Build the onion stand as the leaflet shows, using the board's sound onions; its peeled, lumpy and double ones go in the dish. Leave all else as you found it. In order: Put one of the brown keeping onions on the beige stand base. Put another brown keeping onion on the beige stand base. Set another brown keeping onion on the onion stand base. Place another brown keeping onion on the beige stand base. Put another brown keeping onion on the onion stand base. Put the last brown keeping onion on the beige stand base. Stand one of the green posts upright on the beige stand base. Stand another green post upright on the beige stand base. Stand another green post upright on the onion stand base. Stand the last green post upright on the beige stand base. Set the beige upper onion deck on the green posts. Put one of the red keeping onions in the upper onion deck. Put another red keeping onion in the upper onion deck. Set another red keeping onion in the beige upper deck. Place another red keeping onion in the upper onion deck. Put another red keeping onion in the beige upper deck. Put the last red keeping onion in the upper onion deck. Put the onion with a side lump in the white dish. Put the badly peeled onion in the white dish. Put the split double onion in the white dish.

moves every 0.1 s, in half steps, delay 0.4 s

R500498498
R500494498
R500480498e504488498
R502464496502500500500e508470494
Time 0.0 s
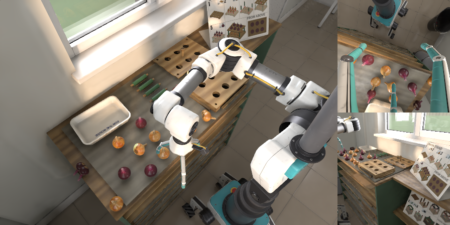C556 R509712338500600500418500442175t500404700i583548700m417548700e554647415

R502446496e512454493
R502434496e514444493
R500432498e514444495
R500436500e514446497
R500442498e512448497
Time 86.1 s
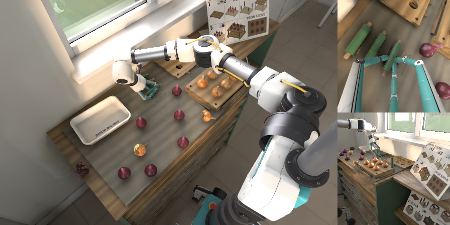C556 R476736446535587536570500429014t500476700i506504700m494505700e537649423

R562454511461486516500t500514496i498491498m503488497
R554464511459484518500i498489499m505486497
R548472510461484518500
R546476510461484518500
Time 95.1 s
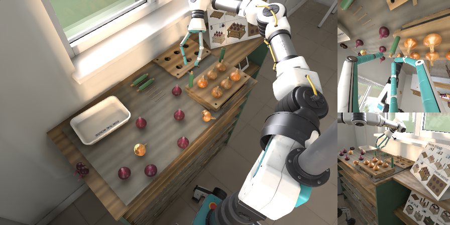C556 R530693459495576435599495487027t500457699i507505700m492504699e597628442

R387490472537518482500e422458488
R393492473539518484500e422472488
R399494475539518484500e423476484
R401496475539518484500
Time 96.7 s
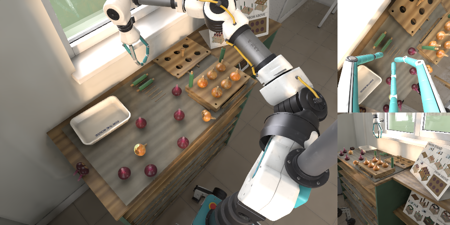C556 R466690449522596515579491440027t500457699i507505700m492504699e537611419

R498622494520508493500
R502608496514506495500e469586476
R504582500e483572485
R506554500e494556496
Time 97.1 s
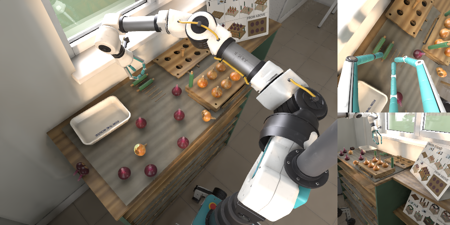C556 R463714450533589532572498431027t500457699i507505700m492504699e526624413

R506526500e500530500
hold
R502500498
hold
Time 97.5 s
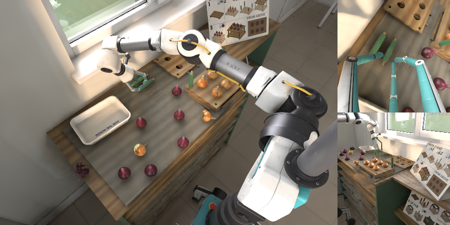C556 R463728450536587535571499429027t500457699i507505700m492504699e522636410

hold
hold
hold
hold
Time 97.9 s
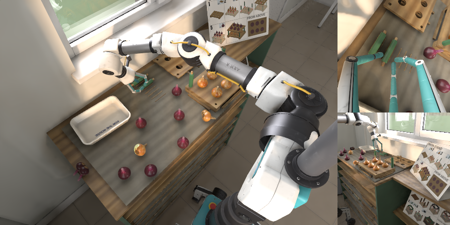C556 R464729450535587535571500430027t500457699i507505700m492504699e522637410

hold
R500496500
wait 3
R504506502
R506516508
R511532517
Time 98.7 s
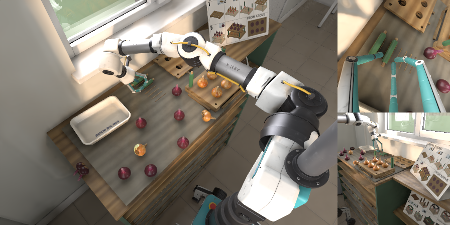C556 R464729451535587535571500430027t500457699i507505700m492504699e522637410

R515542521
R515540519
R513528513502500502500
R508514504
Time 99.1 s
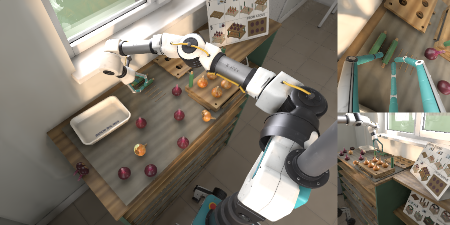C556 R464732452535587535571500430027t500457699i507505700m492504699e522639410

hold
R502498496
hold
hold
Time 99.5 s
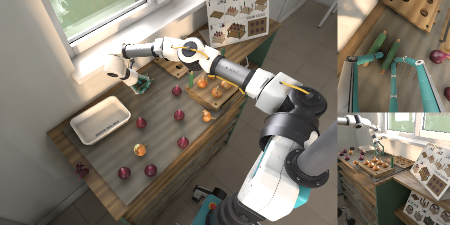C556 R466738455535587536571500429027t500457699i507505700m492504699e523643411

Rt500510500i498499500m502499500
Rt500509501
Rt500508501
Rt500508500
Rt500510500
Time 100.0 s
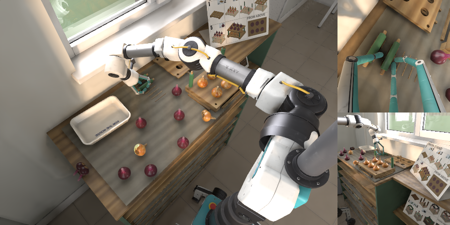C556 R466738455535587536571501429025t500459699i507504700m493504699e523642411

Rt500510500
Rt500509500
Rt500511498m501499500
Rt500514497i499498500m502498500
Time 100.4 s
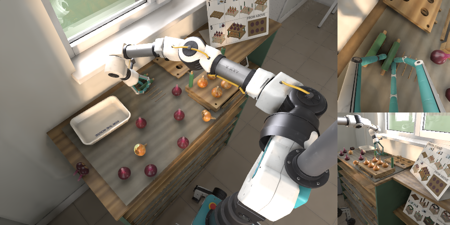C556 R466738455535587536571501429016t500472700i506504700m494504699e523642411

Rt500515496i499497499m503496499
Ri499496498m504494498
Rt500515496i498494497m504492497
hold
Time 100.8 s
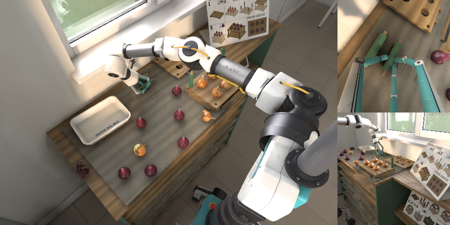C556 R466738456535587536571501430014t500475701i506505700m494505700e523642411

R504496494
R504486494
R506468494
R510436494498500500500t500505499i499498500m500497499
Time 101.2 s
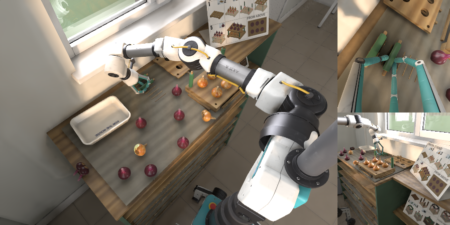C556 R466738456535587536571501430013t500476700i506504699m494505700e523642411

R518410493496502504500t500508499i499496501m500494499
R541392486490502510500t500511498i498494501m501491498
R565388479483500517500t500514496i498491500m502488497
R585402474475500525500i498490499m504486496
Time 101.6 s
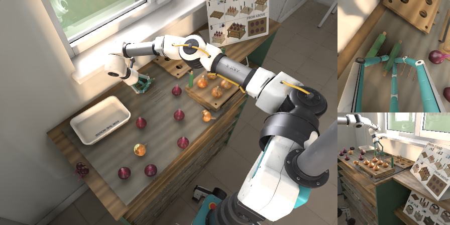C556 R467734455535587536571501430014t500477700i506505699m494506700e524639413

R598422471469500529500t500515496i499488497m506486496
R600446471464502532500e676468577
R598462471464500532500e677490563
R592472470464500532500
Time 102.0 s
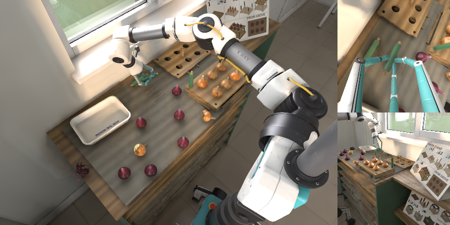C556 R475716452527592529571501430013t500476700i505505701m493505700e542623426

R590480470464500532500
R585488474464502532500
R583492476466502532500
R581496476466500532500
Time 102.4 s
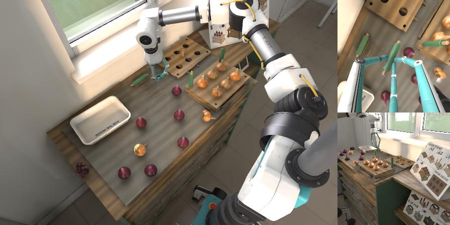C556 R491709446508599509571501430013t500476701i506504701m494504700e573619438

R581496476466500534500
R583498476464500534500
R583498476466500534500
R583500476466500532500
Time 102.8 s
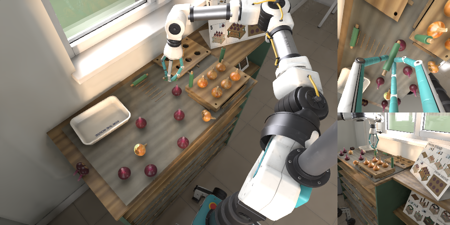C556 R504708441488599489570501429013t500475701i506503701m494504700e601626441

R585500474466500532500
R587500474466500534500
R593500473466500534500
R602502467466500534500
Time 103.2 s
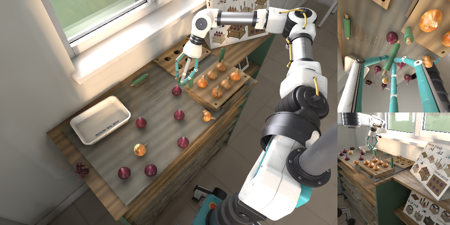C556 R517707436469590470570501429013t500475701i506503701m494504700e627635436

R608504463466500532500e602524425
R618504460468500531500e598528419
R622504456475498527500
R612504457481498519500
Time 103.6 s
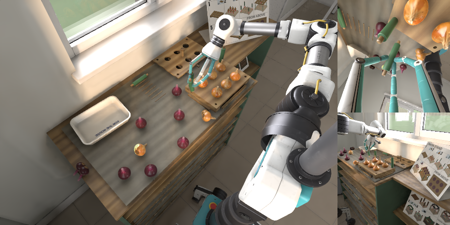C556 R532707431452574453570501429013t500475701i506503701m494504700e647640426

R594508461
R559512475
R531514485
R510512494
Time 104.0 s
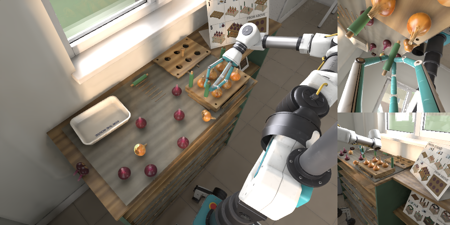C556 R552707424441557442570501429013t500475701i506503701m494504700e664644411

hold
R498500498500500500500
hold
hold
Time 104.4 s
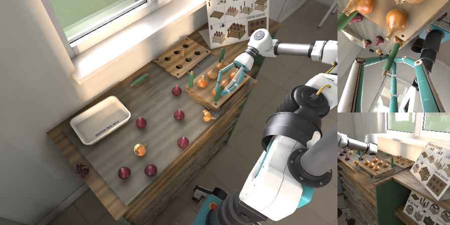C556 R560709420441555441571500429013t500475701i506503701m494504700e669644406

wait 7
R498498498
hold
hold
hold
R500498498
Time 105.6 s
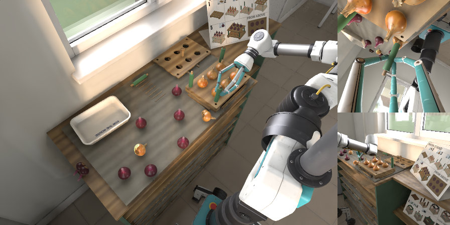C556 R560709421441555441571500429013t500475701i506503701m494504700e668644406

R502502500502500496500
R504504502502500494500
R506506502504500492500
R506506502
R504508500502500496500
R502508498
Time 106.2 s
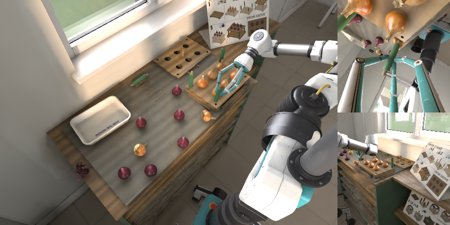C556 R560710421441556441571500429013t500475701i506503701m494504700e668643407

R498510496500500498500
R496508494
R496508494
R498508494
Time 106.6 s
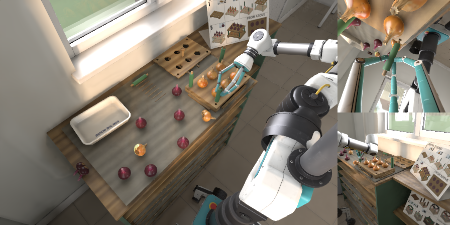C556 R561712422443558442571498429013t500475701i506503701m494504700e668643407

R500510496
R500512498
R500512498
R500512498e498506500
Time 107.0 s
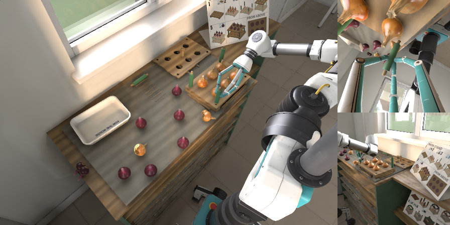C556 R560714421443558442571498429013t500475701i506503701m494504700e667643408

R500510498
hold
hold
hold
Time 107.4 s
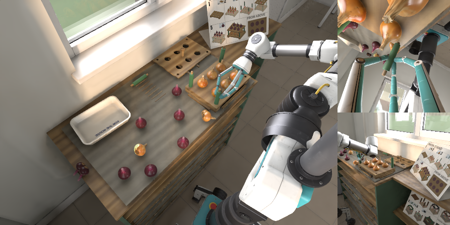C556 R561716421443558442571498429013t500475701i506503701m494504700e667643408

Rt500493500i502501499m500500501
Rt500490500i505503499m500500501
Rt500490500i505503499m500500499
Rt500490500i502502499m500500499
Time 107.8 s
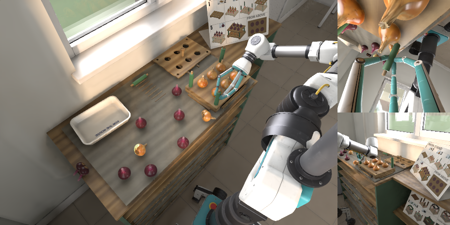C556 R561717421443558442571498429013t500475701i506503701m494504700e667644409

Rt500491499i498499500m499500499
Rt500492499
Rt500497499
hold
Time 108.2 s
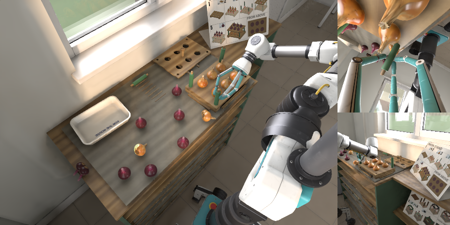C556 R561717421443559442570498429024t500464701i510506699m494504700e667644409

Rm499500500
hold
hold
R502498494
